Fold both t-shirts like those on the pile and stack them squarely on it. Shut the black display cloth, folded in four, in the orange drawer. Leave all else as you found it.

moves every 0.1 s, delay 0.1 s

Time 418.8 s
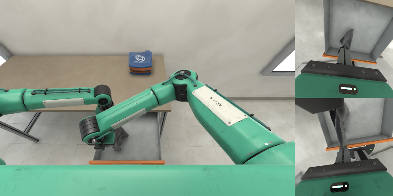C552 R453658300500600505600500501003e536585332 L453659330499599488600501500002e367581306 E500552

R519506499 L518505499
R518506499e517507502 L517506499
R517506499e516506502 L517506500
R517506500 L517506500
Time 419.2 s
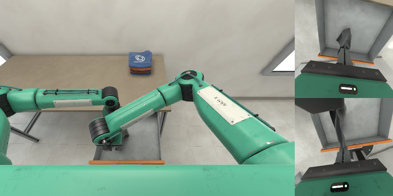C552 R460661299500600505600500501003e542587333 L460662330499599488600501500002e373585311 E500552

R517506500 L517506500
R516506500 L515506500
R513505499 L513505499
R510504499 L511504499
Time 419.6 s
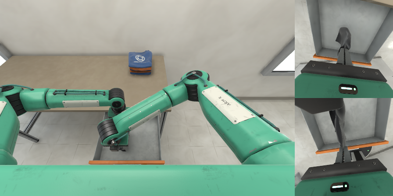C552 R467664300500600505600500501003e548588334 L466664330499599488600501500002e378587315 E500552

R508503499 L509503499
R507502499 L507502500
R506501499 L505501500
hold
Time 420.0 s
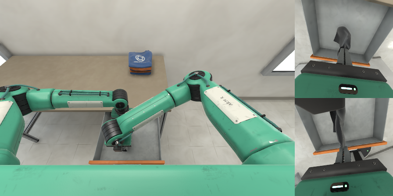C552 R470666300500600505600500501003e551588334 L470666330500599488600500500002e382589316 E500552

L502499499
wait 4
R501500500
hold
hold
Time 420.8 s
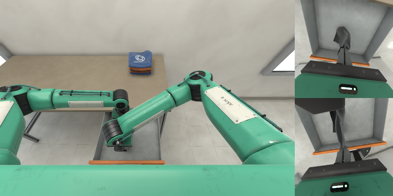C552 R470666300500600505600500501003e551588334 L470666330500599488600500500002e382589317 E500552

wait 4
R502499498 L501499498
R502499496 L502499497
R504500494 L504499494
R505500492500501500500 L505500492
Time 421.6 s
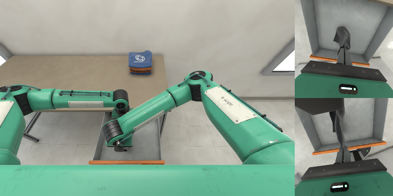C552 R470666299500600505600500501003e552588334 L470666329500599488600500500002e382590317 E500552

R507500489 L506500490
R508500487 L507500488
R508500487 L508500487
R508500487501500500500 L509500487500499499500
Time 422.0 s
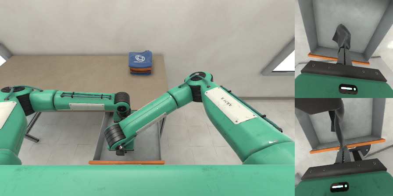C552 R473666296500600505600500500003e552589334 L472666326500599488600500500002e383591317 E500552

R509500487 L509500488
R509500487 L508500488500500500500
R508500487 L508500487e507501504
R508500487 L508500487
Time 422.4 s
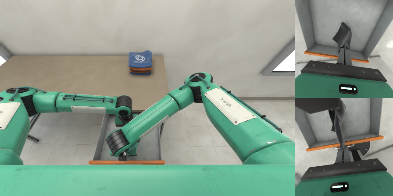C552 R476666290500600506600500500003e553590334 L476667320500599488600500500002e385593317 E500552

R508500488 L508499489
R507500491 L506499491
R504500493 L505500494
R503500495 L503500496
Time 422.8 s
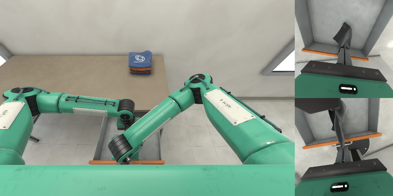C552 R479667286500600506600500500003e553592333 L478667316500599488600500500002e387594319 E500552

L502500497
L501499498
hold
hold
hold
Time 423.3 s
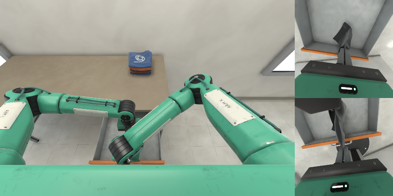C552 R479667285500600506600500500003e553592333 L479667315500599488600500500002e388594319 E500552

hold
R502499500 L502499500
R504499501500499500500 L503499501500499500500
R507499502500498500500 L504499503500498500500
R509499504500497500500 L505499504501497500500
R511498506500495500500 L507498505501496500500
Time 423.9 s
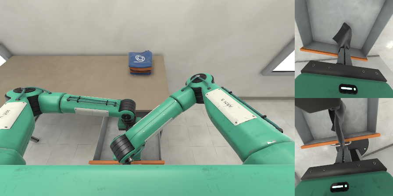C552 R481667286500600506600500502003e554591334 L480667317501599487600500502002e388594319 E500552

R512498507500495500500 L508498507500495500500
R513498508500495501500 L508498508500495501500
R514498509500494501500 L508498509500494501500
R515498509500494500500 L509498508501494500500
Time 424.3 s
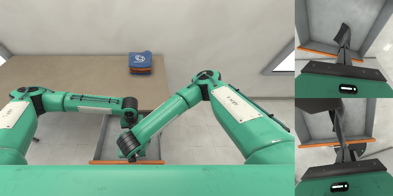C552 R485666289499600506600500508003e560588335 L482666319501599488600500508002e391595320 E500552

R514498509500494500500 L508498508501495500500
R513499509500495500500 L507498509500495500500
R513498510500495500500 L507498510500494500500
R512498510500495500500 L508498509500494500500
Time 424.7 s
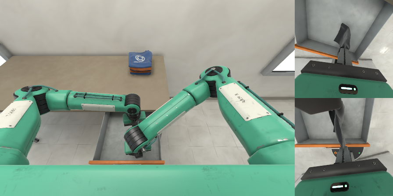C552 R490666294498600506599501516003e567584336 L485666323502599488599500516002e393595322 E500552

R512498509500495500500 L507498508501495500500
R510499508500496500500 L506498507501496500500
R508499506500497500500 L504498506500497500500
R505499504501498499500 L503499504500498500500
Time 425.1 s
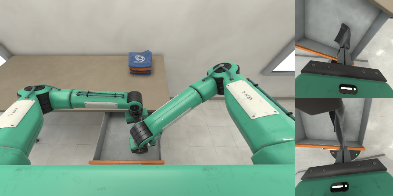C552 R495665298498600505597501524003e573581336 L488665327503599488597500524002e395595322 E500552

R504499502501498499500 L502499502
R502499501
hold
hold
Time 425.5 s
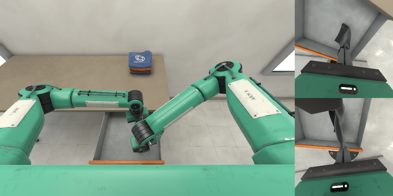C552 R497665299499600506597500526003e574579336 L489665328503599488597500525002e396595323 E500552

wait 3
L500500499
hold
hold
L500499499
hold
hold
R501501499 L501500500
R502502499500501501500 L503502500
R503504499 L504504500500501500500
R504505499500501500500 L505505500
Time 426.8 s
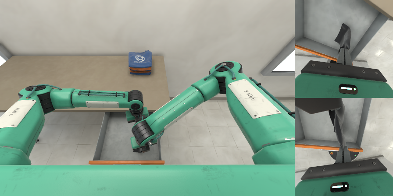C552 R497666299499600506597500526003e575580336 L489666329503599488597500525002e397596323 E500552

R505507500500502500500 L507506500501502500500
R505508500500503500500 L508508501501503500500
R506510500501503500500 L509510501501503500500
R507512500501503500500 L511511501500503500500
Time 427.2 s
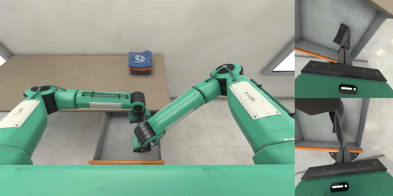C552 R498669300498600506597500522003e576582336 L491669329503599489597500522002e399597324 E500552

R508513500500504500500 L512512501501503500500
R508512501500504501500 L512512502501503500500
R508512501501504500500 L512512502501504500500
R508512501501504500500 L511512502501504500500
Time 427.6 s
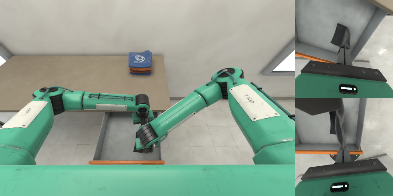C552 R501674300498600506598501517003e579586334 L496674330502599489598500518002e405600325 E500552

R508512501501504500500 L512512501501504500500
R508511501501504500500 L513511502501504500500
R509511501501504500500 L515511502501504500500
R509511502501504500500 L514511503501504500500
